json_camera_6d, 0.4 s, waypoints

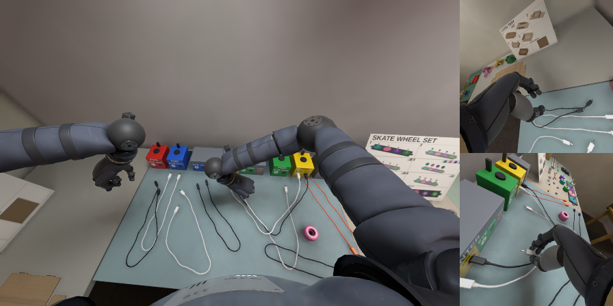R 59 159 669, 2 52 85, 97 19 -13, 6, tips 15 36 124, 24 56 126, 7 57 125, -10 42 56, -22 42 51. L -342 87 497, -1 60 80, 96 -22 18, 24, tips 15 -27 124, 23 -66 125, 6 -67 125, -10 -40 66, -21 -39 60. Base. Head -7 50. Camera 680, 0 -64 -77
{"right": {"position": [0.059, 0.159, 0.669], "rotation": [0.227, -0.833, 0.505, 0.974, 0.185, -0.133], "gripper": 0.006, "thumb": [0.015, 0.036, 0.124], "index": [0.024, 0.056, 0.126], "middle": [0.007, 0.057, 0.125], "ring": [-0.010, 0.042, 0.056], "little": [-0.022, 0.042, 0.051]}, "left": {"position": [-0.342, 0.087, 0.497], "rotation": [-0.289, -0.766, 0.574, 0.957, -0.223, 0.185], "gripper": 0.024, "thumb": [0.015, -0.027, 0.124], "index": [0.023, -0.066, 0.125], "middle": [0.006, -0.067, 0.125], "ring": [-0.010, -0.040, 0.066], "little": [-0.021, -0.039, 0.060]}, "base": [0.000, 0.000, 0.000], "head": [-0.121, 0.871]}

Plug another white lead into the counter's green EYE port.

{"right": {"position": [0.061, 0.142, 0.693], "rotation": [0.263, -0.801, 0.538, 0.964, 0.205, -0.166], "gripper": 0.000, "thumb": [0.017, 0.053, 0.118], "index": [0.022, 0.047, 0.122], "middle": [0.006, 0.050, 0.122], "ring": [-0.011, 0.043, 0.056], "little": [-0.022, 0.042, 0.051]}, "left": {"position": [-0.342, 0.086, 0.497], "rotation": [-0.289, -0.766, 0.574, 0.957, -0.223, 0.185], "gripper": 0.025, "thumb": [0.015, -0.027, 0.124], "index": [0.024, -0.067, 0.125], "middle": [0.006, -0.067, 0.125], "ring": [-0.010, -0.040, 0.066], "little": [-0.021, -0.038, 0.060]}, "base": [0.000, 0.000, 0.000], "head": [-0.121, 0.872]}
